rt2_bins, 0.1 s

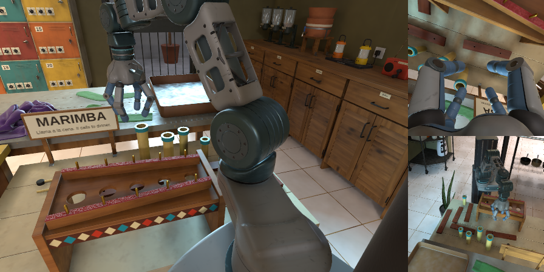R 630 -30 999, -1 0 -100, 75 66 0, 67, tips 0 -43 157, 43 0 158, 0 43 158, -43 0 158. Base. Camera -37 239 1302, 66 -57 -49, -64 -77 2

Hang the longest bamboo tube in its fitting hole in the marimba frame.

0 141 118 120 128 128 116 148 128 128 128 128 128 128 128 128 128 128 128 128 128 128 128
